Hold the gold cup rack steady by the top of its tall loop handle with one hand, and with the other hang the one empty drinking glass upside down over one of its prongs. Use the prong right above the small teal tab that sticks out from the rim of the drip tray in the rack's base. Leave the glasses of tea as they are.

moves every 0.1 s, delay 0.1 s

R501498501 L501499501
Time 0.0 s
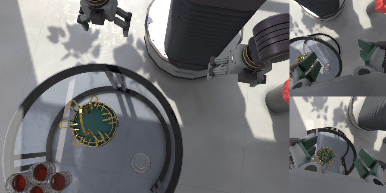C578 R470655338500600499599500483112e426589429 L563653298501600500599499483112e661604321

R500498500498500500500
R499498497495499500500
R499499495492498500500
R498499493489497500500
R498498491488497500500
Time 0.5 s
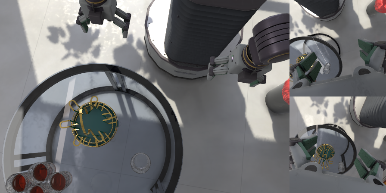C578 R469655336500599489599498486112e424597433 L563653298501600500599499483112e660604321

R499498492489497501500e495524509
R499498494491497501500e499509509
R499498495492498501500e501499510
R499498495492498501500e502494511
R499499495491498500500e505488512
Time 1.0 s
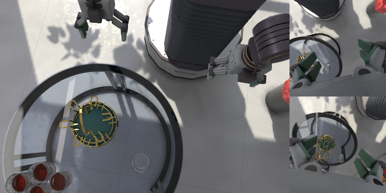C578 R468655332500596472600497491112e423601438 L563653298501600500599499483112e661604321

R498498491487497500500
R497498487483496501500
R499499484482496502500
R502502482484497502500
R507506479489498501500
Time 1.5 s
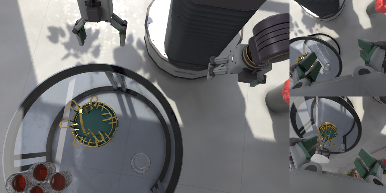C578 R467655324500585448600498497112e427593446 L563653299501600500599499483112e660604321

R511509477494498500500
R513511476496499500500
R512510478497500500500
R511509482 L501498501
R509508483498500500500e498558473
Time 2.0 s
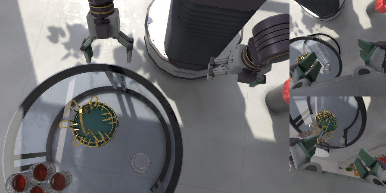C578 R472661312501582442600498499112e421617433 L562653298501600500599499483112e660604321

R510508483e501550475
R511509482498500501500e504541473
R514515475498500501500e507540467
R517521467e510538460
R519525460498499500500e514538457
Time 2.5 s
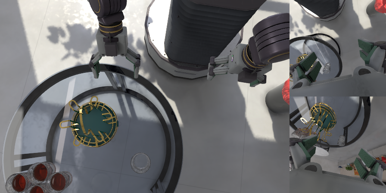C578 R478669300501580441600498499112e423639417 L563653299501600500599499483112e661603321

R520527458497499501500e518538458
R519529457497499501500
R517529457497500501500
R515530458497500500500
R515531458496500500500
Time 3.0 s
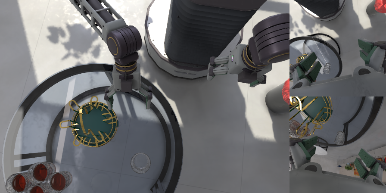C578 R487685277501578438600499501112e434656397 L563653298501600500599499483112e660604321

R513533458496500500500
R512534458497500500500
R510534458497500500500
R509534459497499501500
R507534462497499501500
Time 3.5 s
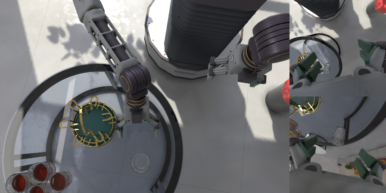C578 R493703254501576434600500502112e448666382 L563653298501600500599499483112e660603321

R505530466497500500500
R502523475
R500513486498500500500e515507491
R499505494
hold
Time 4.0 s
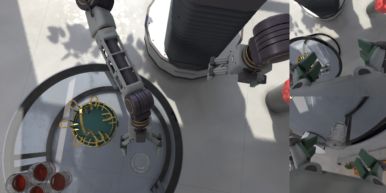C578 R495714242502574432600500503112e457669375 L563653298501600500599499483112e660603321

hold
hold
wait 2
R500497501
R500496501
hold
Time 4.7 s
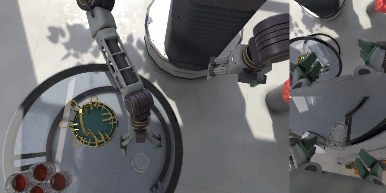C578 R495714242501573432600500502112e456669375 L563653298501600500599499483112e661603321

hold
hold
R500504497e502496494
R500510491e505493488
R500518482e513495483
R501523477e520496478
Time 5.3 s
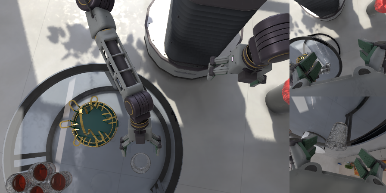C578 R494717239501573432600500502112e458667372 L563653298501600500599499483112e660603321

R501523478e520494478
R500518482e519495481
R500512488
R500506493
R501502497
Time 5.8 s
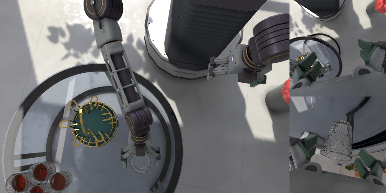C578 R494728229502574432600500502112e466666364 L563653298501600500599499483112e660603321

hold
hold
R500498501500501500460
R500498501500501500460
R500498501500500500460
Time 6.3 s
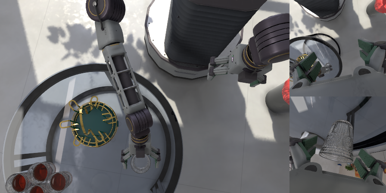C578 R494728229501573432600500502106e467666363 L563653298501600500599499483112e661603321

R500498501500500500460
R500498501500500500460
R501498501500500500490
R501498501500500500490
R501494501500500500490
R501488501
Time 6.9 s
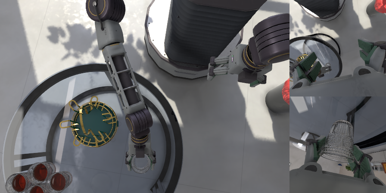C578 R494728229501574432600500501077e466666364 L563653298501600500599499483112e660604321

R500475500
R500467500
R500467501
R501476502
R500486501
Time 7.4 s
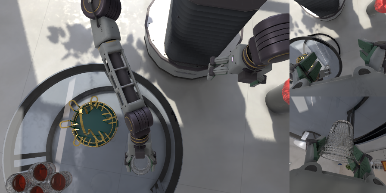C578 R495716229501574432600500502077e462662364 L563653298501600500599499483112e661603321

R500493500
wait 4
R501498501
hold
hold
hold
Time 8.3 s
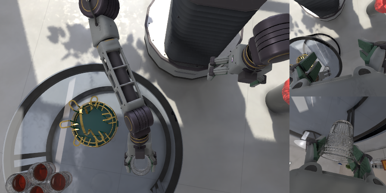C578 R494714229501574432600500502077e462661364 L563653298501600500599499483112e661603321

R502494506500499497500 L496500500500502502492
R502489512501499494500 L491502499499504505500
R501482520502499489500 L483504499499508509500
R502477526503498485500 L477506498498510512500
R501476531505497482500 L473508497497512514500
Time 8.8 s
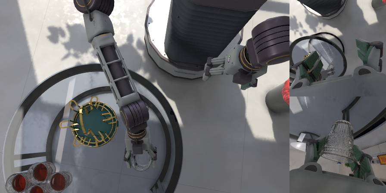C578 R495709236513574434599485503077e455661370 L556655297489599499596510473104e660607320

R501476532506497482500 L472508497497513515500
R500475531506497482500e482500521 L472508497496513515500
R500475531507497481500 L472508496496512515500
R498476531508497481500 L472508496495512515500
R497476531508497482500 L473508497494512516500
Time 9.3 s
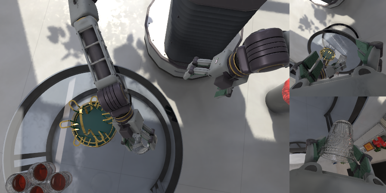C578 R495697252541572444588453504077e444660382 L541660295464593499582531452104e660616319

R496477531509497483500 L473508497493511516500
R495477531509496483500 L473508497493511515500
R494478530510496483500 L473508497492511515500
R493479530510496483500 L473508497491510515500
R492479530511496483500 L474508497491510515500
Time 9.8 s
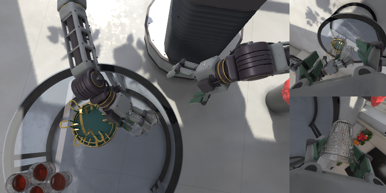C578 R492687268565564458570428499077e438658391 L526665293440580497560542432104e659627319

R492480530511496483500 L474507497491510515500
R490480529512495484500 L475508497490509515500e495522502
R490482528512495486500 L476507498490508515500e494520502
R491485522509496489500 L481506498492506512500e494518502
R494489516507497492500 L487503499494504508500
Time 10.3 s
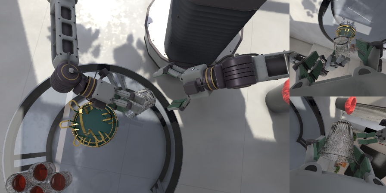C578 R487678282582551475550414489077e434657397 L513669292422563497537543418104e656637320

R498494509 L494500499
L499499500499500502500
R501497501500500499500
hold
hold
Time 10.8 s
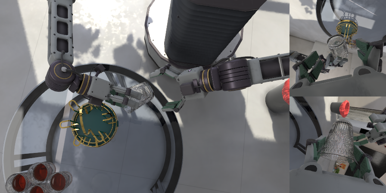C578 R487677284585548478546412486077e434657398 L511670291420560497535542416104e655639320

hold
hold
L501497501
L502497502
hold
L501498501
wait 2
L496503501
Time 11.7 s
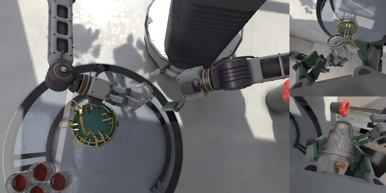C578 R487677284585548478546412486077e434657398 L511669291420560497535542416104e655638320

L489508500499501500500
L479516500
R500498501 L473520500499501501500
L473521500
L478517500499500501460
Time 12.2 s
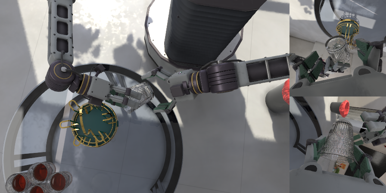C578 R486677284585548478546412486077e434657398 L502677291419559497533541415104e645643320

L486510500499500500460
L492505501500500500460
L497501501500500500460
L500500501500500501460
L501500500500500500490
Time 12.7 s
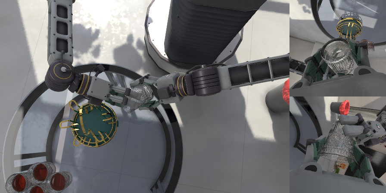C578 R486677284585548477546412487077e434657398 L496682291419559498533541415073e640645320

L501499500500500500490
L501499500500500500490
hold
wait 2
R502497501500500499518
hold
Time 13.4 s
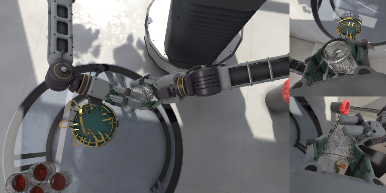C578 R486677284584549477547413486078e434657398 L496682291419559498532541415072e640645320

L501499500
hold
R497497502
R492494504
R482488506
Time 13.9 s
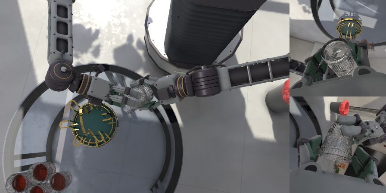C578 R486677284585548477546412486096e434657398 L496682291419559498532541415072e640645320

R470481509501500501500 L501497500500499500500
R466479508503501501500 L500497499503497501500
R469481506506504501500 L499497498507494501500
R479488503510507501500 L498498497511491501500
R486493499513509502500 L497497495513489502500
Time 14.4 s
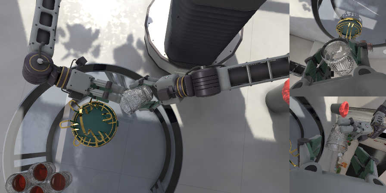C578 R471669287583550477546414479096e430651401 L495682290419559497537547420072e639645320

R492496497515511502500 L497497495514488503500
R493497497515512503500 L497497495515488503500
R493497497515513503460 L496496496515488502500
R493497497514513502460 L496496496515488502500
R493497497514513502460 L496497495515488502500
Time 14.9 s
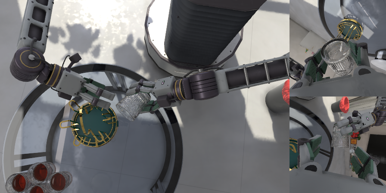C578 R466667285576560475541425448091e429647400 L493681287418557495550567445072e637646320

R494498497514513502460 L497498495515488503500
R494498497514514502500 L496497496515488503500
R493498497513514502500 L496497496515488503500
R493497497513514502500 L496496496515488503500
R493498497513515502500 L496497496515488503500
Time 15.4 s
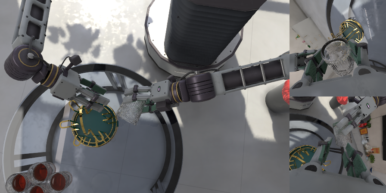C578 R461667283568568473526443422044e428643399 L490681284417555492555580478072e634648321

R494499497512515502500 L496496496515489503500
R494498497511516501500 L496497497515489503500
R494499498512516501500 L496497497515489503500
R493499498511516501500 L495497497515489504500
R493499497511516502500 L496496497515488504500
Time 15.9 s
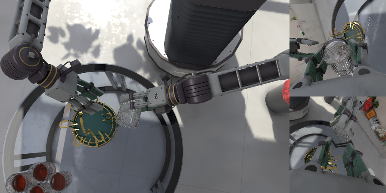C578 R458668282559576471503463407044e428641398 L487681282416554491552584513072e631649321

R494499498511516502500 L496496497515488504500
R495498498510516501500 L495496497515489504500
R494499498509517501500 L495497497516489504500
R493500497509518501500 L495497498516489504500
R494500497509518501500 L496497497515489504500
